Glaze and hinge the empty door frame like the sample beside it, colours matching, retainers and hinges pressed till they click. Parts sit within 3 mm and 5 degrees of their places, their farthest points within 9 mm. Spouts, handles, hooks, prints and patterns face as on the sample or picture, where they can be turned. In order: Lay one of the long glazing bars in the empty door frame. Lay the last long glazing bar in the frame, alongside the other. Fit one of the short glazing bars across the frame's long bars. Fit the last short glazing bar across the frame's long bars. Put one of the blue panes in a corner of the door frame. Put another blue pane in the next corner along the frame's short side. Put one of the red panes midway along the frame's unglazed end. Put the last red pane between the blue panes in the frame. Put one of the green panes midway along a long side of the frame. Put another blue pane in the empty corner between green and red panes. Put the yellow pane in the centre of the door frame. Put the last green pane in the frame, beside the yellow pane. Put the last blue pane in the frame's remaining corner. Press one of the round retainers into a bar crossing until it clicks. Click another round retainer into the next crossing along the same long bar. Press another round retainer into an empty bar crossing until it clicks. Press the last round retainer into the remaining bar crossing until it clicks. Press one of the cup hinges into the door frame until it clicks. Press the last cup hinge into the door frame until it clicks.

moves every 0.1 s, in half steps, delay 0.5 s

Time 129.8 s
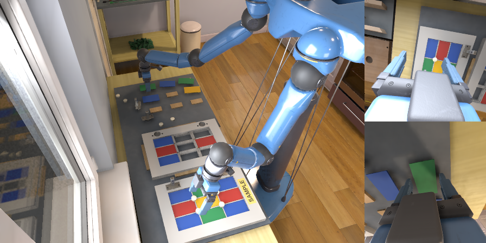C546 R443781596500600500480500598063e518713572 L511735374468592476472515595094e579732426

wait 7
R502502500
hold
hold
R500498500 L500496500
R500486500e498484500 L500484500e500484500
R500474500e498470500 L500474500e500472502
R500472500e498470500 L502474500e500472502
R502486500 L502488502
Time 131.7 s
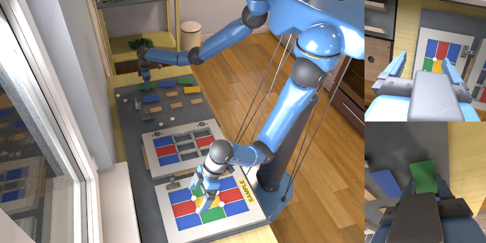C546 R443778596500600500480500598054e518709572 L511732374468592476472515595094e579728426

R506482491
R517468472
R534472436502500500500
R550484404502498500500
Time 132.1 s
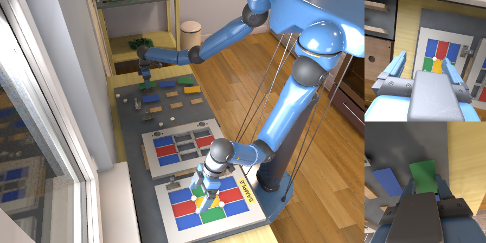C546 R443777596500600500480500598054e519708572 L511730374468592476472515595094e579727426

R557494389504498499500
R561498386504498499500
R561498386504498499500
R561498386504498499500
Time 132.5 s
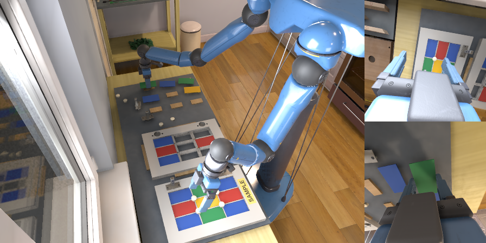C546 R445773591499600500480500598054e521711570 L511730374468592476472515595094e579727426

R559500388504498499500
R561500388504496499500
R561500386504496499500
R559498386504498499500
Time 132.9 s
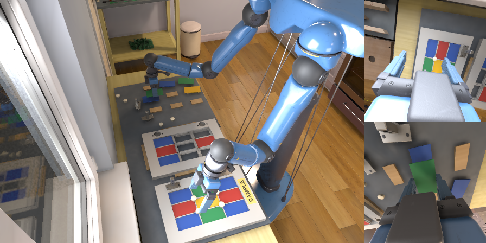C546 R458771567499600504478496598054e535723558 L511730374468592476472515595094e579727426

R561498386504498499500
R561500386504498499500
R559500386504498497500
R559500386504498497500
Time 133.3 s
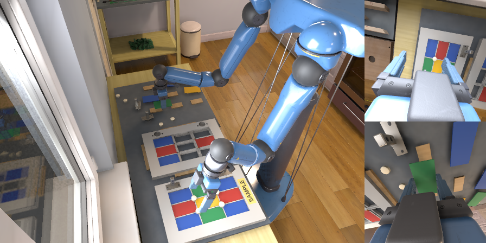C546 R471771542499600507476493597054e548729549 L511730374468592476472515595094e579727426

R559500386502498500500
R554506393502498500500
R540518423
R522526455
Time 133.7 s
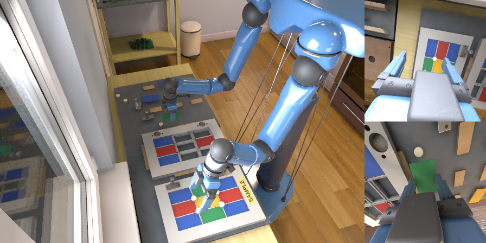C546 R484771518499599511475489596054e556731543 L511730374468592476472515595094e579727426

R509518482
R501506496
R500500500
hold
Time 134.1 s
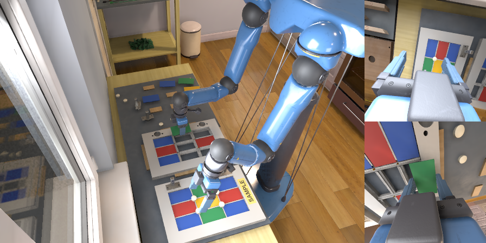C546 R496772494499599514473486595054e558730536 L511730374468592476472515595094e579727426

R502500500
R502508500
R500516500502500502500
R500514500
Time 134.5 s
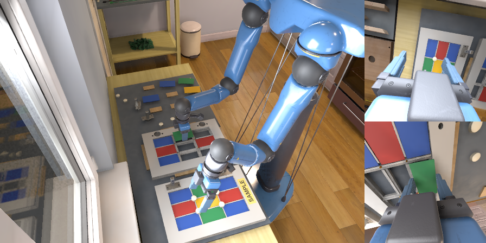C546 R498775491500599513473487595054e558730534 L511730374468592476472515595094e579727426

R500510498
R497504496
R497500495498500500500
R497502496492500502500
R500504500484500501500
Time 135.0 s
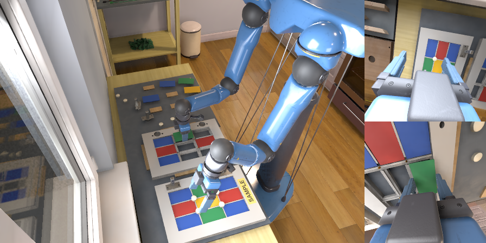C546 R498776490500599514473487595054e559730534 L511730374468592476472515595094e579727426

R500502500488500502500
hold
hold
hold
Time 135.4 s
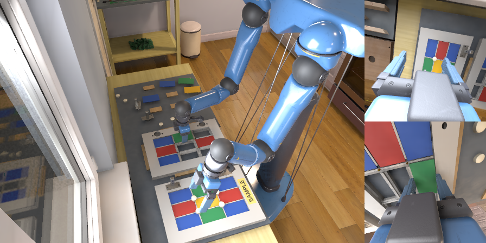C546 R498778490499599514473486595054e558730534 L511730374468592476472515595094e579727426

R500500500500500500510
R500500500500500500506
hold
hold
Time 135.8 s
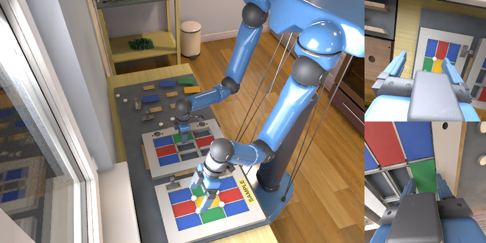C546 R498779490498600507473493596054e560731536 L511730374468592476472515595094e579727426

hold
R502498500
hold
hold
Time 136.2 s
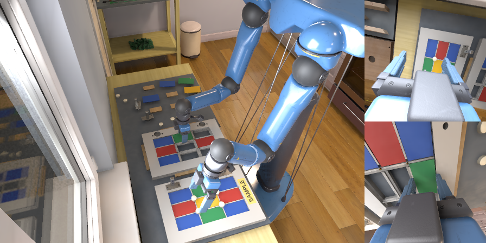C546 R498779490498600507473493596054e560731536 L511730374468592476472515595094e579727426

hold
hold
hold
R494484509
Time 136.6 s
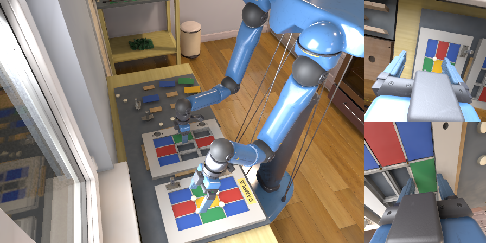C546 R498779490498600507473493596060e560731536 L511730374468592476472515595094e579727426

R485470526498500500510
R465470558
R448478588500502498500
R439484602498502498500
R435488605
R435490605498502500500
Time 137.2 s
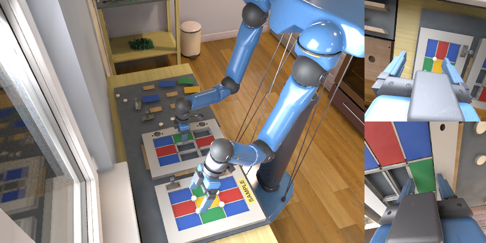C546 R497777490498600507473493596060e560731536 L511730374468592476472515595094e579727426

R435490605
R436488607498502500500
R436488607498504498500
R435490605498504498500
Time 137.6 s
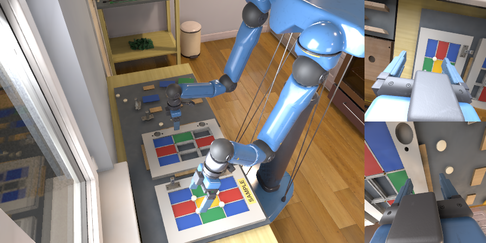C546 R485772510499600505474495596070e557731540 L511730374468592476472515595094e579727426

R435490605
R436490607498502500500
R437490602
R448500586
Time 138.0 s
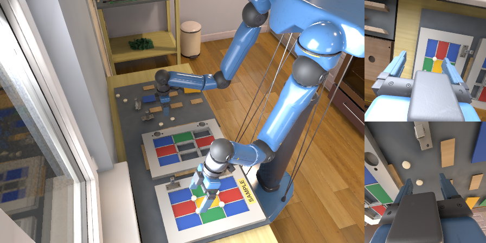C546 R471770534499600502475497597070e550729546 L511730374468592476472515595094e579727426

R460512565500502500500
R478516535
R492514512
hold
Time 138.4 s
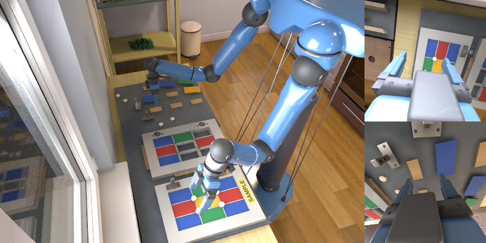C546 R457768557500600500477500597070e537724553 L511730374468592476472515595094e579727426

R500502500
hold
hold
R500512500
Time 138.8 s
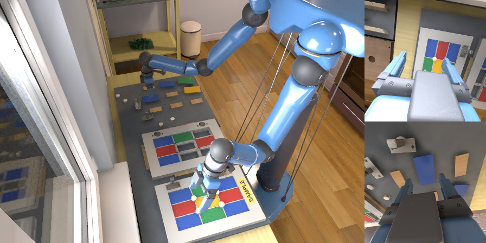C546 R450770569501600500478501598070e529719559 L511730374468592476472515595094e579727426

R500526500
R502538500
R502542500
R500534500
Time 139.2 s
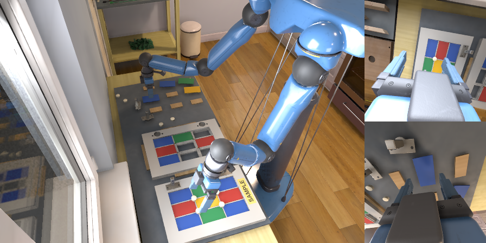C546 R450771569500600500478500598070e529719559 L511730374468592476472515595094e579727426

R500520500
R500508500
hold
hold
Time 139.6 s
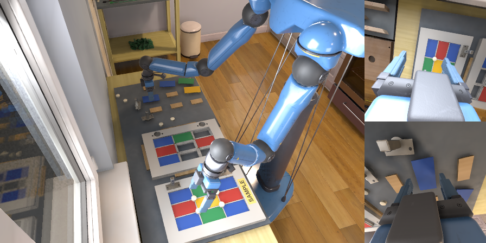C546 R450777569501600500478500598070e529719559 L511730374468592476472515595094e579727426

R500498500500500502460
R500500500500500500460
R500500500500500500460
R500498500500500500460
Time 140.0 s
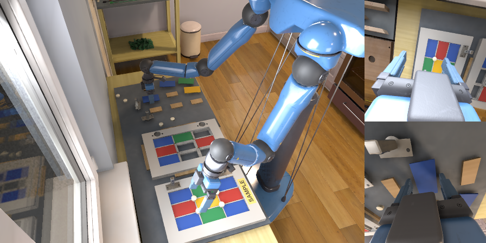C546 R450781569500600500478500598070e529719559 L511730374468592476472515595094e579727426

R502500500500500500460
R500498500500500500490
R500498500500500500490
R500500500500500500490
hold
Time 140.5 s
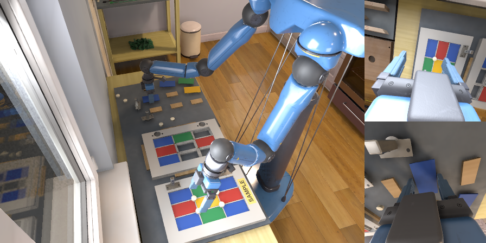C546 R450781569500600500478500598055e529719559 L511730374468592476472515595094e579727426

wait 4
R509482492
R522468479
R550470453502498502500
R575480428
R589486415502498502500
R592490410504498501500
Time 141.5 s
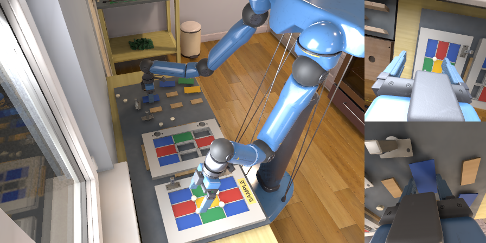C546 R450781569500600500478500598055e529719559 L511730374468592476472515595094e579727426

R592494410504498501500
R591494412504498501500
R591494412504498501500
R591494412504498501500
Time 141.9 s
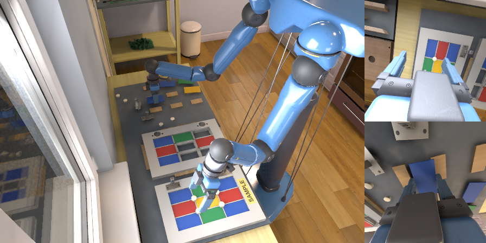C546 R460776559499600501477499597055e540725554 L511730374468592476472515595094e579727426

R590494410505498503500
R591492412505498503500
R590494410503498504500
R590494410501498506500
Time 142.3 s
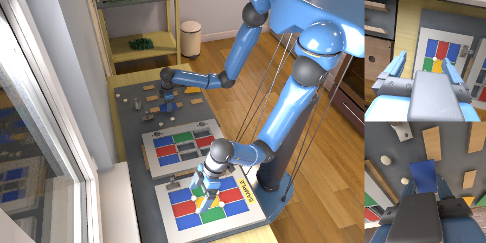C546 R480774540497600505476494597055e559732549 L511730374468592476472515595094e579727426

R589496413
R582502420500498500500
R560516441501500496500
R534524467503500495500
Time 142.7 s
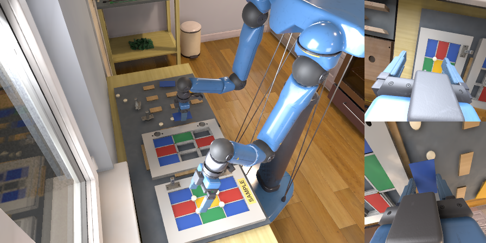C546 R497773523495599509475490596055e572734549 L511730374468592476472515595094e579727426

R513518485
hold
hold
hold
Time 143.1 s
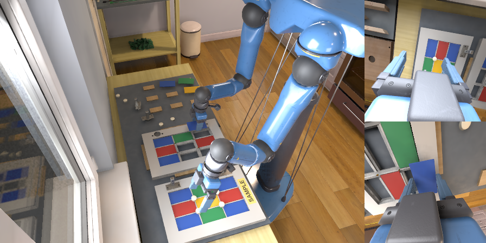C546 R518772502491599510474487596055e578735550 L511730374468592476472515595094e579727426

R502508500
R502516500502500500500
R500514500
R500508500
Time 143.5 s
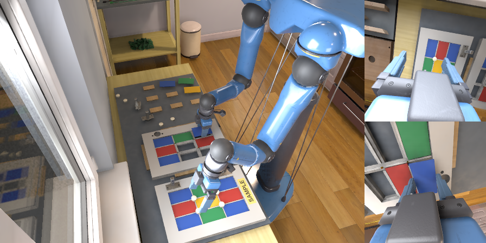C546 R523775497493599512473487595055e578735550 L511730374468592476472515595094e579727426

R504504499
R505500497498500498500
R504502499493500493500
R502504500490500490500
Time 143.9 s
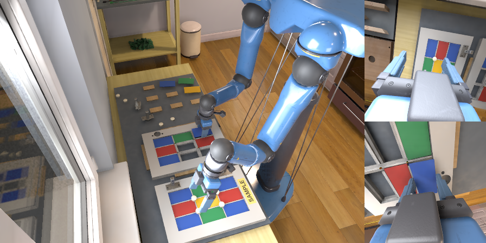C546 R523777497493599512473486595055e578735550 L511730374468592476472515595094e579727426

R502502500493500493500
hold
hold
R502500500500500500510
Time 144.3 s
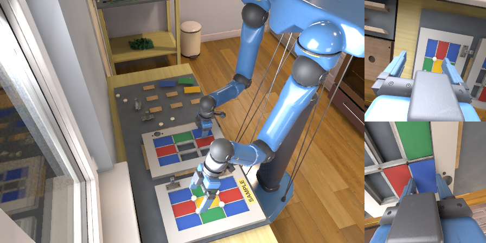C546 R523778497493599512473487595055e578735550 L511730374468592476472515595094e579727426

R502500500500500498506
hold
R500500500500500500500
hold
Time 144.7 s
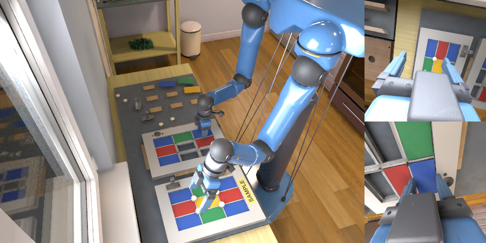C546 R523779497498600507473493596055e578735551 L511730374468592476472515595094e579727426

hold
hold
hold
R498484513
R498468531500500500510
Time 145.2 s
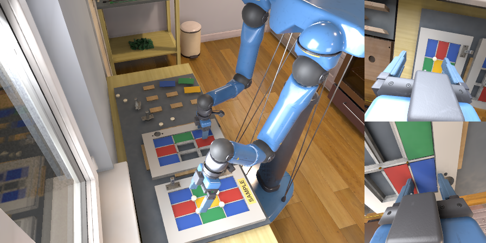C546 R524779497498600507473493596065e578735550 L511730374468592476472515595094e579727426

R493468567500502500500
R488478600500504500500
R485484619498506500500
R486488623498508500500
R486490623498508500500
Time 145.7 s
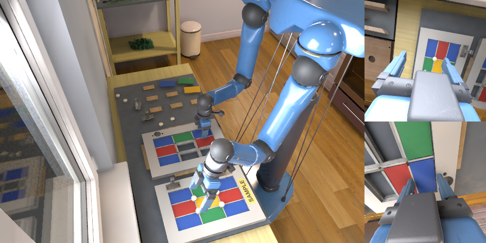C546 R523778498498600507473493596061e579735551 L511730374468592476472515595094e579727426

R484490624498508502500
R484490624499508504500
R484490624501510504500
R484490624501510504500
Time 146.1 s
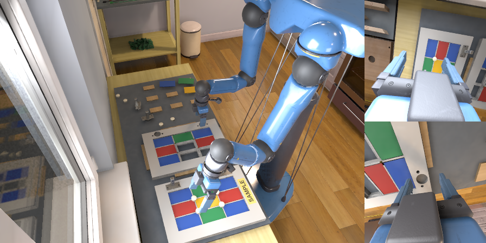C546 R521772517499600505476494597070e586734556 L511730374468592476472515595094e579727426

R482490626501508504500
R482490626501508504500
R484492624502506502500
R488504602502504500500
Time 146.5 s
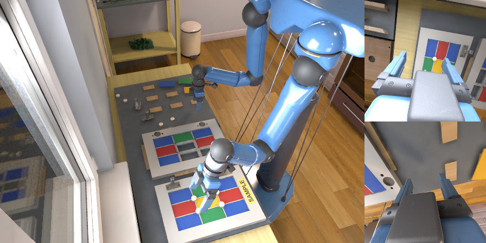C546 R518770544498600503482497598070e595733555 L511730374468592476472515595094e579727426

R491514575499504496500
R496516542499502494500
R499514516
R500508502502500498500
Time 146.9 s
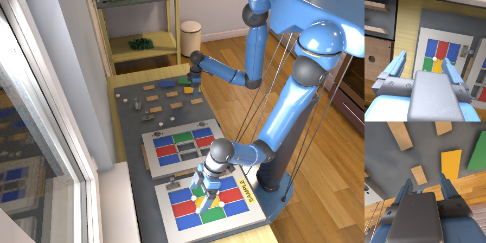C546 R514768571495600501489498599070e590734549 L511730374468592476472515595094e579727426

hold
hold
hold
R498512502
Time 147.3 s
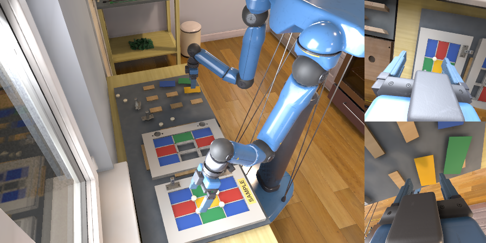C546 R513770588498600500491499600070e581735551 L511730374468592476472515595094e579727426

R498526502
R500538500498500498500
R502542500
R502534500500500498500
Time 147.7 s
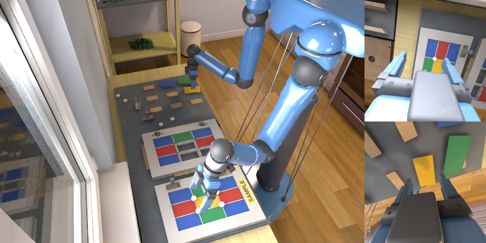C546 R513771588499600501491499600070e581735552 L511730374468592476472515595094e579727426

R500522500
R500510500
hold
hold
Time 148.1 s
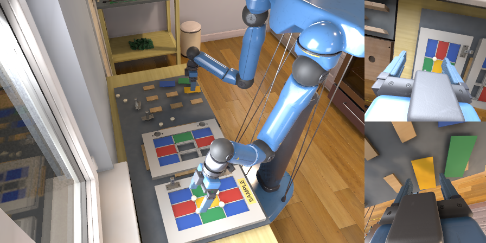C546 R512776589499600500491500600070e582735551 L511730374468592476472515595094e579727426

R500498500500500500460
R500500500500500500460
R500500500500500500460
hold
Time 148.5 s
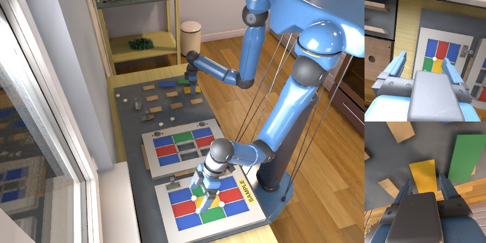C546 R512781589500600500491500600070e582735551 L511730374468592476472515595094e579727426

R500498500500500500460
R500498500500500500460
R500498500500500500490
R500500500500500500490
R500500500500500500490
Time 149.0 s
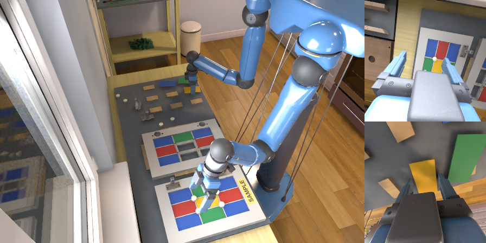C546 R513781588500600500491500600059e582735551 L511730374468592476472515595094e579727426

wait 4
R500484490
R498470472
R493470436
R490480400498496498500
R490488382498494498500
